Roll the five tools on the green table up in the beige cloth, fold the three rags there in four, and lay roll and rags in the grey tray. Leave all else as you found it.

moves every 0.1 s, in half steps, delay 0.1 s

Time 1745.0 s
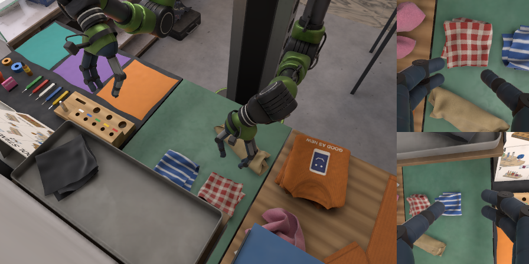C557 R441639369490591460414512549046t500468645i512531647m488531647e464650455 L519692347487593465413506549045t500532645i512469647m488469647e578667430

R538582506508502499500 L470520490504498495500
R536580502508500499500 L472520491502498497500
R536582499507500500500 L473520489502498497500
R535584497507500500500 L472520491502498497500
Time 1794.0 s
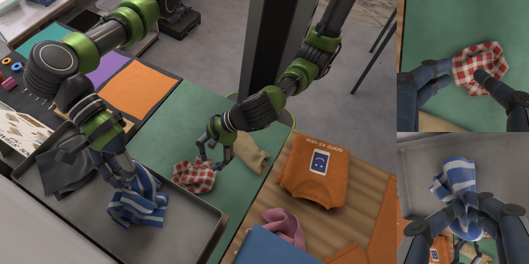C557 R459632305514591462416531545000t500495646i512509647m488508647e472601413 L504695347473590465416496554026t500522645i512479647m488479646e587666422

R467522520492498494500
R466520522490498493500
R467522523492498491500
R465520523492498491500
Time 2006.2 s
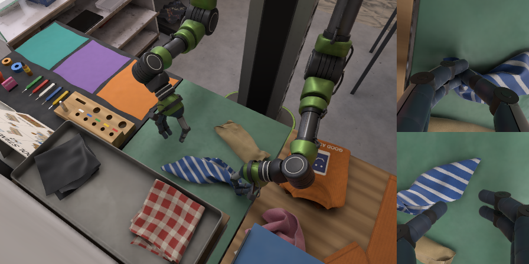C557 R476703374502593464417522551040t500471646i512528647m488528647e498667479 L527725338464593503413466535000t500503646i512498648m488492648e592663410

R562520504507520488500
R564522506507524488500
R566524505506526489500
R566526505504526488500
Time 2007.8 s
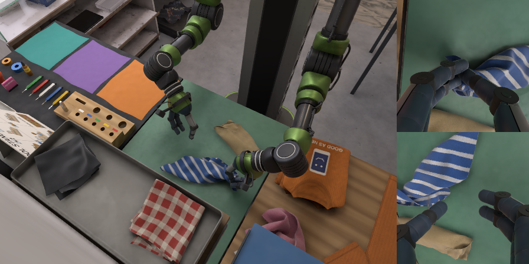C557 R480706381513592464429534562040t500471646i512528647m488528647e503669488 L522717341470595496412473539000t500503646i512498648m488492648e591664415

R450486523494488495500 L480458517490502493500
R453488522492488497500 L478456519490504493500
R457488517491490496500 L478456519489504492500
R460490517491490496500 L478454519490502493500
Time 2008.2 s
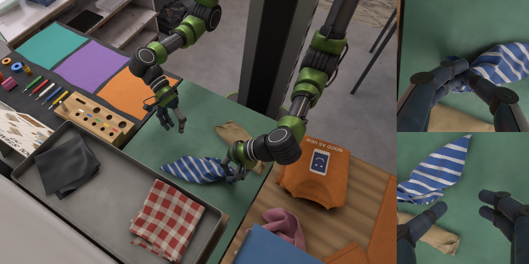C557 R472704385518590460426539555040t500471646i512528647m488528647e500669486 L518710344474596491411480542000t500503646i512498648m488492648e590665417

R464490515490492497500 L478452519494500495500
R465490513490492500500 L478450519494500498500
R466490512490494500500 L478448519494500498500
R466492512490494500500 L478448519491500498500
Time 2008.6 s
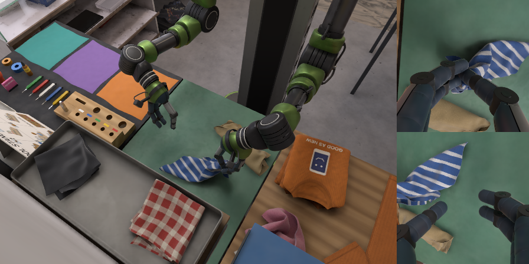C557 R466702387521587456424543549040t500471646i512528647m488528647e498668485 L514702347477596487411484542000t500503646i512498648m488492648e589665419

R469492511490494500500 L478446519
R469494511490492500500 L478446519494500498500
R470494510488492499500 L478444519494502498500
R471494508488492499500 L478444519492502497500
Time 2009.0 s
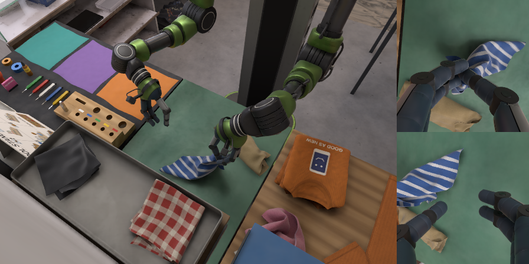C557 R460701388523584451422546543040t500471646i512528647m488528647e495668484 L510693350478596483411487543000t500503646i512498648m488492648e587665419

R475492506490494497500 L477442520491500498500
R475494506491494498500 L477442520493500500500
R476494505490494500500 L477442520494500498500
R478494506490492500500 L477444520494500498500
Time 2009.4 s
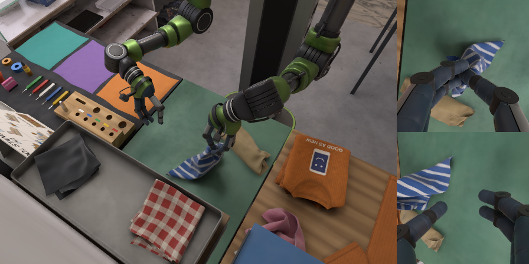C557 R455700389526581447421550536040t500471646i512528647m488528647e492667482 L506683353479595479411490544000t500503646i512498648m488492648e585664419

R481494506490492500500 L477444520494500498500
R481496506490494500500 L477444520493500500500
R482496504490494500500 L477444523493502500500
R483496502490494500500 L477444523493500500500
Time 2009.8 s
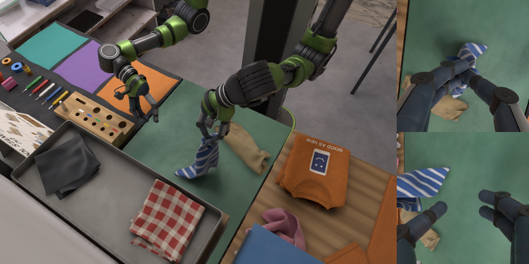C557 R452700390529577444420552531040t500471646i512528647m488528647e490667481 L503674356480595475411492544000t500503646i512498648m488492648e582663418

R485496504492492501500 L477444523494500498500
R485496504492494501500 L477442520496500499500
R485496504492494501500 L476444522496500499500
R486496502492494501500 L476442522494500501500
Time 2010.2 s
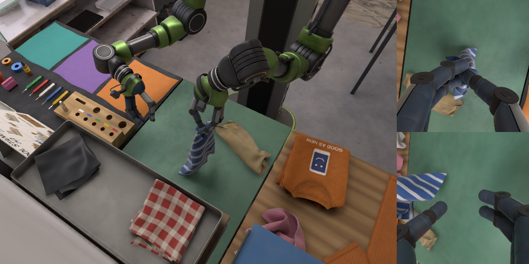C557 R449699390531574440419553524040t500471646i512528647m488528647e486666480 L498664360480594472411495545000t500503646i512498648m488493648e576661416

R488496503492494501500 L476444525493500500500
R488498503493492500500 L477442523493502500500
R488498503491492498500 L476444525493502500500
R489496502490494500500 L476444525
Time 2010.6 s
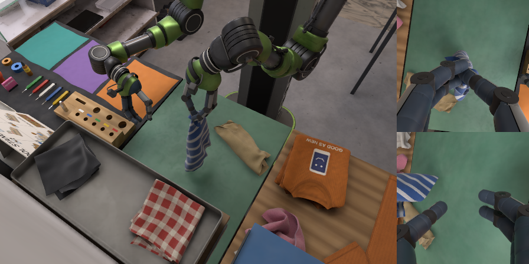C557 R446699390534571438418554518040t500471646i512528647m488528647e483665478 L493654364481593468411497546000t500503646i512498648m488493648e570659415

R492496501490494500500 L476444525496500499500
R493498500492494501500 L476442525494500498500
R494498498492494501500 L477444523493500500500
L485460516
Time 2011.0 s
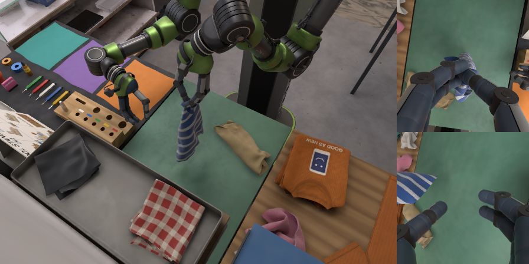C557 R444699390536567435417555511040t500471646i512528647m488528647e481664477 L488644368481592465411499546000t500503646i512498648m488493648e564655414

R500498500497498500500 L494480508
hold
hold
hold
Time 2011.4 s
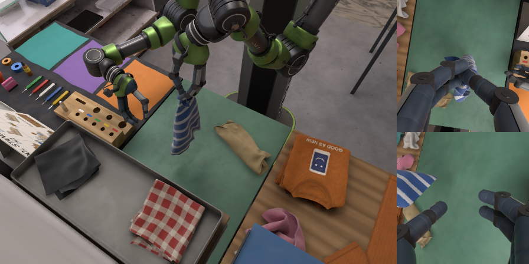C557 R444699390537567435417555510040t500471646i512528647m488528647e480663477 L487642368481591464411499546000t500503646i512498648m488493648e562655414

hold
hold
hold
R504498501
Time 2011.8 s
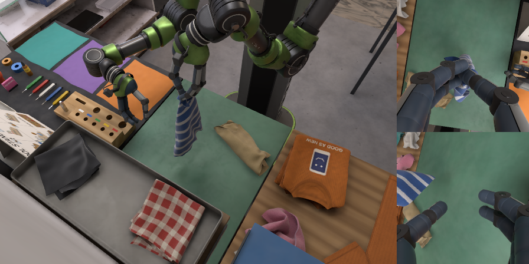C557 R444699390537567435417555510040t500471646i512528647m488528647e480663477 L487642368481591464411499546000t500503646i512498648m488493648e562655414

hold
hold
hold
hold
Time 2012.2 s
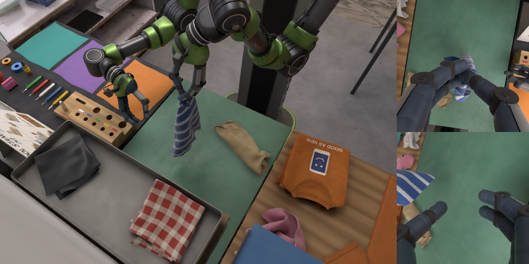C557 R444699390537567435417555510040t500471646i512528647m488528647e480664477 L487642368481591464411499546000t500503646i512498648m488493648e562655414

hold
hold
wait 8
R515492506494502508500t500503499i500498499m500498499
R528484513488504519500t500508498i500494499m500494499
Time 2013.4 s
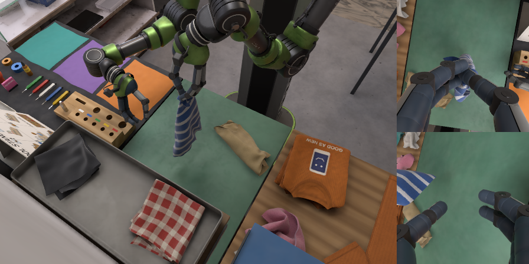C557 R445698390536566434417555510039t500472646i512528646m488528647e481664478 L487642368481591464411499546000t500503646i512498648m488493648e562655414

R540480520483506525500t500504499i500498499m500497499
R543478520482506527500t500508498i500494499m500494499
R544480521481506526500t500496501i500502501m500502501
R543480520481504526500i500502501m500502501
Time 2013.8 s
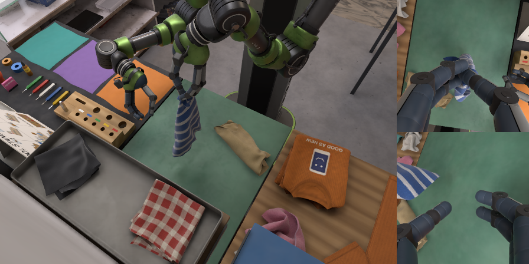C557 R451695393523564427410542508028t500478644i512523646m488523646e493668485 L488642369481591464411499546000t500503646i512498648m488493648e562655414

R543482520483500522500
R543482520484492521500
R544484521484488518500
R546482522485486516500
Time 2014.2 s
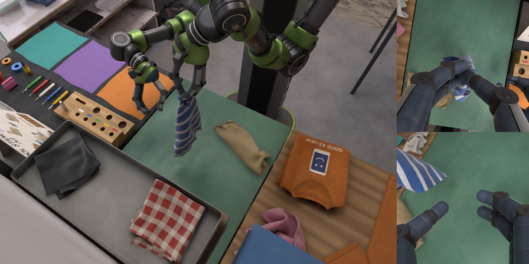C557 R458692396517559421405530502036t500473645i512526646m488525647e501669492 L487642368481591464411499546000t500503646i512498648m488493648e562655414

R546484522485486516500
R546484522487486518500
R547488521487484518500
R547488518487486518500
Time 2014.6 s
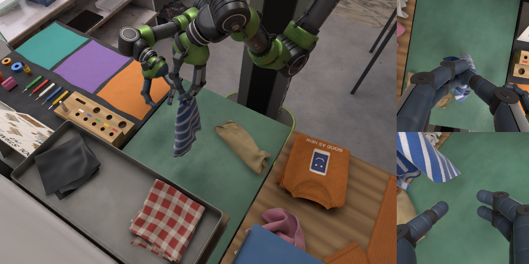C557 R465689400518554418402520492036t500473645i512526646m488526647e507670496 L487642368481591464411499546000t500503646i512498648m488493648e562655414

R549490515488486516500
R552492511488488516500
R556494509489490514500
R557494508489490514500
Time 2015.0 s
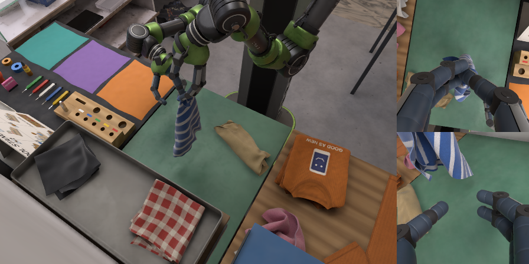C557 R474688402519550416402510484036t500473645i512526646m488526647e513669501 L487642368481591464411499546000t500503646i512498648m488493648e562655414

R559494505491490516500
R556494502492490514500
R542496501494494511500
R522498501
